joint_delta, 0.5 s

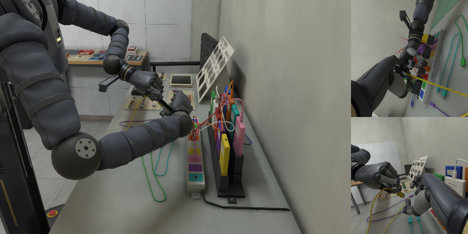R joints 24 37 -46 92 130 -41 -45, 455 -19 882, -28 83 -48, 71 52 47, 20, tips 15 22 107, 17 71 109, 7 44 67, -10 42 58, -22 41 52. L joints 65 37 -111 129 -23 -62 63, 433 4 891, 64 -8 -76, -40 81 -43, 0, tips 18 -38 106, 19 -53 108, 7 -44 64, -10 -41 57, -21 -41 52. Torso joints 706. Base. Camera 279 -889 1265, 21 88 -44, 97 -23 1

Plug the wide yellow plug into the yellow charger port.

R557604523487505408509524t498484513i498516512m500500508r500499507l501499507 L502395542420590470504501t504476482i506522482m500499498r499499499l500500500 T499 B500500500
